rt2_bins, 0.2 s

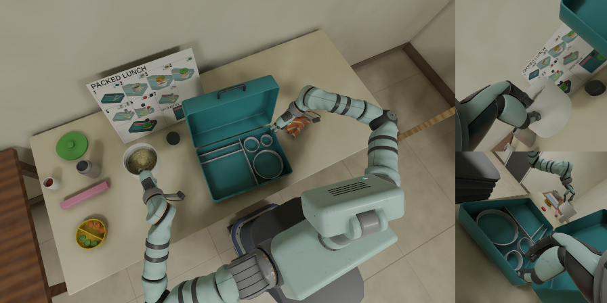R 483 -150 887, 0 0 -100, 0 100 0, 24, tips 13 21 105, 17 58 106, 3 58 105. L 515 406 962, 47 6 -88, -87 -10 -47, 0, tips 12 -32 103, 17 -41 105, 2 -44 104. Base. Camera 227 273 1823, 27 -18 -95, -44 -89 5

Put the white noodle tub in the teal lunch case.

0 128 128 128 128 128 128 178 128 128 128 128 128 128 128 128 128 118 113 144 127 128 99 254 128 128 128 128 128 128 128 128 128 128 128 128
